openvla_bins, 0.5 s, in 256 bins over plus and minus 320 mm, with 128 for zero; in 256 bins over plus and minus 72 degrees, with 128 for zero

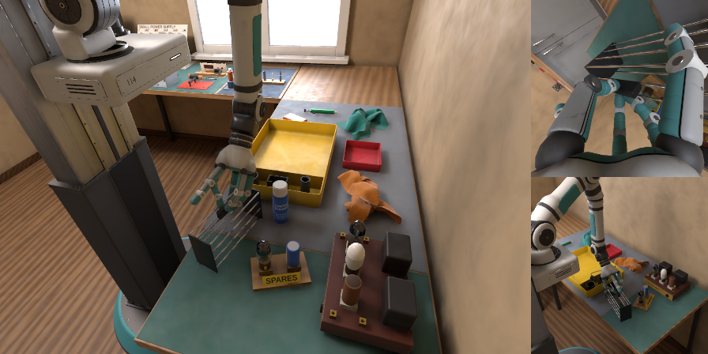R -98 69 714, -23 97 -1, 93 21 -29, 8, tips 0 -13 145, 90 -30 144, 5 11 146, -6 9 146, -99 -33 140. Base. Camera 632, -6 -78 -62

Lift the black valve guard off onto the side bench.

128 129 128 128 128 128 15 128 122 134 128 128 128 130 133 133 125 133 135 128 128 128 128 128 128
